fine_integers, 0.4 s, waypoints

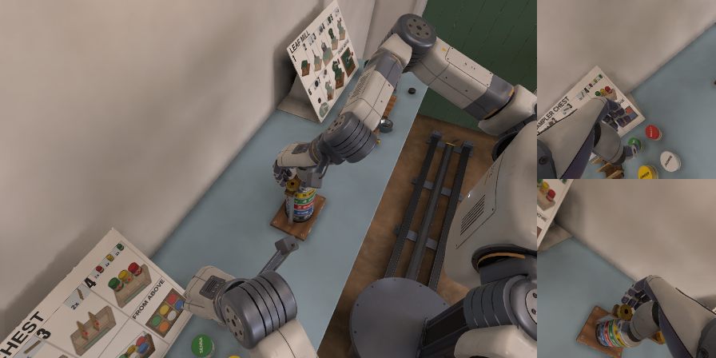R 500 103 1063, 0 0 -100, 100 -3 0, 29, tips 15 26 124, 21 69 125, 4 69 125, -12 69 122, -28 72 110. L 489 404 1067, 0 0 -100, -100 5 0, 41, tips 15 -19 124, 21 -74 125, 4 -75 125, -13 -75 122, -28 -77 110. Base. Camera 311 505 1657, 33 -52 -79, -87 -50 -3
49953,10321,106285,22560,21854,-34,2853,1507,2554,12405,2101,6873,12512,375,6941,12509,-1209,6918,12193,-2790,7177,10964,48936,40377,106710,21681,-22723,-19,4058,1489,-1892,12420,2114,-7441,12522,384,-7459,12537,-1296,-7524,12167,-2793,-7658,10964,0,0,0

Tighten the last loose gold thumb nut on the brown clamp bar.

49606,10122,106285,11010,29418,14,2896,1510,2477,12405,2113,6916,12513,374,6928,12512,-1208,7005,12191,-2791,7286,10961,48945,40285,106655,21684,-22722,-40,4047,1488,-1858,12411,2117,-7435,12524,389,-7502,12532,-1294,-7529,12163,-2824,-7678,10946,1,33,1
